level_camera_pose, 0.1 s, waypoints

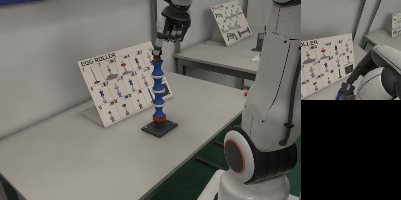R 13 281 978, -34 94 6, 16 0 99, 15, tips 22 40 176, 22 88 179, 10 64 89, -14 60 80, -31 59 72. Base. Camera 617, -2 44 90, 100 5 0
R503570495466594506516500599015t500500500i500500500m500500500r500500500l500500500 B500500500

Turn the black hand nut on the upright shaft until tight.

R503570494469594514543500590000t501516496i503480494r499500500l501500500
